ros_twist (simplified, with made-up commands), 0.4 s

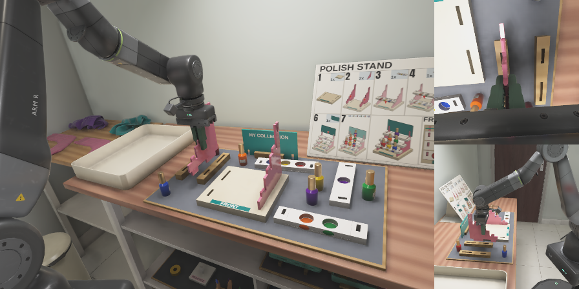R 537 -226 116, 0 0 -100, 41 91 0, 6. Base. Camera -164 -405 436, 90 17 -41, 11 -98 -16

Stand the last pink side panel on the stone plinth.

twist: {linear: {x: -0.150, y: -0.109, z: -0.014}, angular: {x: 0.00, y: 0.00, z: 0.00}}
gripper: {position: 0.000}
cmd_vel: {linear: {x: 0.000, y: 0.000}, angular: {z: 0.000}}
